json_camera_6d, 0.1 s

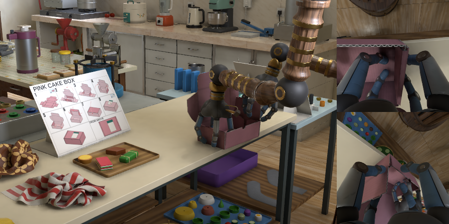R 374 8 2124, -34 92 19, -62 -7 -78, 64, tips 0 -41 178, 43 0 179, 0 43 179, -43 0 179. L 188 119 2064, -6 97 25, 0 25 -97, 47, tips 0 37 178, 30 0 174, 1 -30 175, -35 0 178. Base. Camera 734, 0 -96 -29
{"right": {"position": [0.374, 0.008, 2.124], "rotation": [0.705, 0.380, -0.599, -0.623, -0.073, -0.779], "gripper": 0.064, "thumb": [0.000, -0.041, 0.178], "index": [0.043, 0.000, 0.179], "middle": [0.000, 0.043, 0.179], "ring": [-0.043, 0.000, 0.179]}, "left": {"position": [0.188, 0.119, 2.064], "rotation": [0.998, 0.063, 0.012, -0.004, 0.253, -0.967], "gripper": 0.047, "thumb": [0.000, 0.037, 0.178], "index": [0.030, 0.000, 0.174], "middle": [0.001, -0.030, 0.175], "ring": [-0.035, 0.000, 0.178]}, "base": [0.000, 0.000, 0.000]}

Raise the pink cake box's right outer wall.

{"right": {"position": [0.386, -0.032, 2.135], "rotation": [0.656, 0.371, -0.658, -0.681, -0.084, -0.727], "gripper": 0.063, "thumb": [0.000, -0.041, 0.178], "index": [0.043, 0.000, 0.179], "middle": [0.000, 0.043, 0.179], "ring": [-0.044, 0.000, 0.179]}, "left": {"position": [0.188, 0.126, 2.064], "rotation": [0.997, 0.070, 0.013, -0.004, 0.242, -0.970], "gripper": 0.054, "thumb": [0.000, 0.037, 0.178], "index": [0.037, 0.000, 0.178], "middle": [0.000, -0.036, 0.178], "ring": [-0.035, 0.000, 0.178]}, "base": [0.000, 0.000, 0.000]}
